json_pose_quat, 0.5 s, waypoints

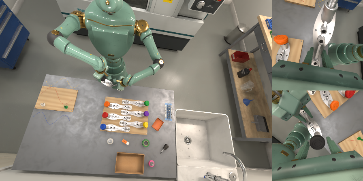R 465 -30 238, -1 0 -100, 88 -48 -1, 59. L 475 57 118, -7 -58 -81, -99 12 0, 27. Base. Camera 887 110 1151, -35 12 -93, -3 99 14
{"right": {"position": [0.465, -0.030, 0.238], "rotation": [0.001, -0.860, -0.511, 0.004], "gripper": 0.059}, "left": {"position": [0.475, 0.057, 0.118], "rotation": [0.231, 0.631, -0.712, 0.203], "gripper": 0.027}, "base": [0.000, 0.000, 0.000]}

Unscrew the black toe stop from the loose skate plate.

{"right": {"rotation": [-0.002, -1.000, 0.003, 0.004]}, "left": {"position": [0.474, 0.058, 0.119], "rotation": [0.233, 0.631, -0.712, 0.204], "gripper": 0.000}}
